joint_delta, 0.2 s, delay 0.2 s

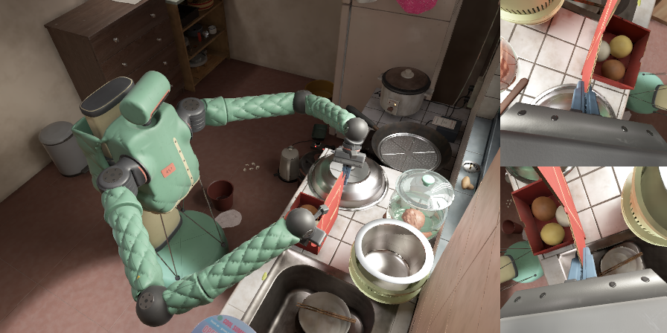R joints 89 37 -71 94 -79 86 -25, 837 -81 392, 5 41 -91, 99 -12 0, 1. L joints 80 47 -59 95 -78 88 -34, 835 212 388, 7 -50 -86, -99 -13 0, 1. Torso joints 462. Base. Camera 1101 -789 1537, -40 57 -72, 86 51 -7

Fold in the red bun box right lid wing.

R509518481559437460704502 L498529489572430444697499 T505 B500500500
